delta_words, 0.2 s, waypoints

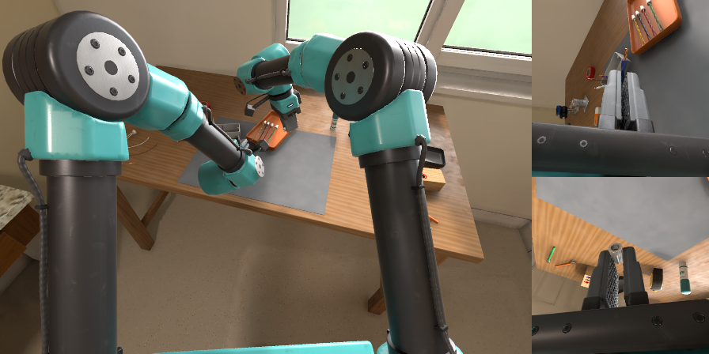R 73 509 652, 30 95 -10, -37 21 90, 10. L -74 547 605, 21 30 93, 31 88 -35, 4. Camera 696, 0 75 66, 100 0 0

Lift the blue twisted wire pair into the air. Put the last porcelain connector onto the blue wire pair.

R left 29 up 1 near 3 cw 4 tipright 2 close 10 L right 10 up 1 away 2 tipaway 5 cw 2 tipleft 1 close 4
